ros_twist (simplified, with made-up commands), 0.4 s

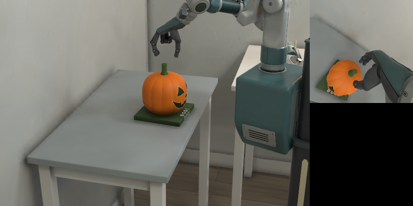R 511 -121 246, 1 2 -100, 97 26 1, 58, tips 15 10 124, 24 84 126, 7 84 126, -10 40 66, -21 39 59. Base. Camera -503 1350 841, 54 -74 -41, -81 -58 -2

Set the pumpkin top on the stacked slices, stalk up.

twist: {linear: {x: -0.087, y: -0.025, z: 0.062}, angular: {x: -0.01, y: 0.00, z: 0.00}}
gripper: {position: 0.059}
thumb: {thumb_x: 0.000, thumb_y: 0.000, thumb_z: 0.000}
index: {index_x: 0.000, index_y: 0.000, index_z: 0.000}
middle: {middle_x: 0.000, middle_y: 0.000, middle_z: 0.000}
ring: {ring_x: 0.000, ring_y: 0.000, ring_z: 0.000}
little: {little_x: 0.000, little_y: 0.000, little_z: 0.000}
cmd_vel: {linear: {x: 0.000, y: 0.000}, angular: {z: 0.000}}
